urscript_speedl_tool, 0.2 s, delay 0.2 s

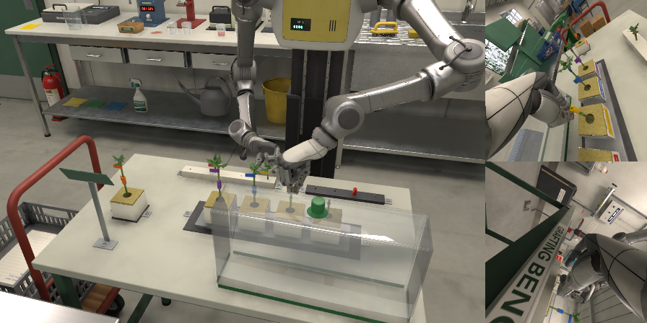R 65 737 1097, -9 14 -99, 99 -5 -10, 9, tips 17 33 122, 18 69 124, 7 47 80, -11 43 71. L 111 619 838, -5 99 -10, 98 7 16, 0, tips 17 -40 134, 18 -54 135, 7 -49 68, -11 -47 60. Base. Camera 776, -1 54 84, 100 3 0

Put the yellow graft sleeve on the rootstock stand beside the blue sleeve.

speedl(in_tool([0.000, -0.001, 0.030, 0.00, 0.00, 0.00]), a=5) # right
rq_move(232) # right
set_thumb([0.000, 0.000, 0.000]) # right
set_index([0.000, 0.000, 0.000]) # right
set_middle([0.000, 0.000, 0.000]) # right
set_ring([0.000, 0.000, 0.000]) # right
speedl(in_tool([0.005, 0.004, 0.019, 0.00, 0.00, 0.00]), a=5) # left
rq_move(255) # left
set_thumb([0.000, 0.000, 0.000]) # left
set_index([0.000, 0.000, 0.000]) # left
set_middle([0.000, 0.000, 0.000]) # left
set_ring([0.000, 0.000, 0.000]) # left
set_base([0.000, 0.000, 0.00])
